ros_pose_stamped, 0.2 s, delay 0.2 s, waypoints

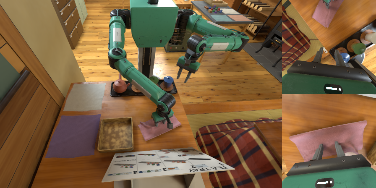R 752 -18 27, 0 0 -100, 32 -95 0, 40. L 564 126 209, 12 -12 -99, -71 -71 0, 40. Base. Camera 1104 -180 725, -64 7 -76, 8 100 2
right_pose: {position: {x: 0.7523, y: -0.0183, z: 0.0266}, orientation: {x: 0.987, y: 0.161, z: 0.000, w: 0.001}}
right_gripper: {position: 0.0404}
left_pose: {position: {x: 0.5641, y: 0.1258, z: 0.2088}, orientation: {x: 0.921, y: -0.381, z: 0.078, w: 0.031}}
left_gripper: {position: 0.0404}
base: {forward: 0.0000, left: 0.0000, turn_left: 0.000}

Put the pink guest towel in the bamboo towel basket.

right_pose: {position: {x: 0.7523, y: -0.0183, z: 0.0226}, orientation: {x: 0.986, y: 0.168, z: 0.000, w: -0.004}}
left_pose: {position: {x: 0.5637, y: 0.1253, z: 0.2085}, orientation: {x: 0.921, y: -0.380, z: 0.076, w: 0.030}}
